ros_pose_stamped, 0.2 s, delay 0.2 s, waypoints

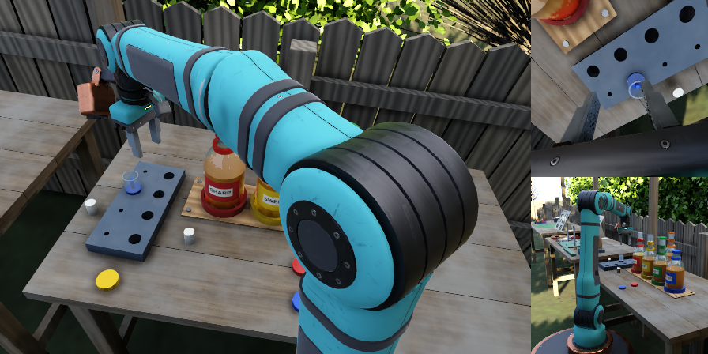R 620 275 181, 0 -1 -100, -79 62 0, 50. Camera -23 169 691, 70 -19 -69, -18 -98 9
pose: {position: {x: 0.6195, y: 0.2754, z: 0.1810}, orientation: {x: 0.437, y: -0.899, z: 0.003, w: 0.004}}
gripper: {position: 0.0502}

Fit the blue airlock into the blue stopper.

pose: {position: {x: 0.6287, y: 0.3284, z: 0.1128}, orientation: {x: 0.436, y: -0.900, z: 0.000, w: 0.003}}
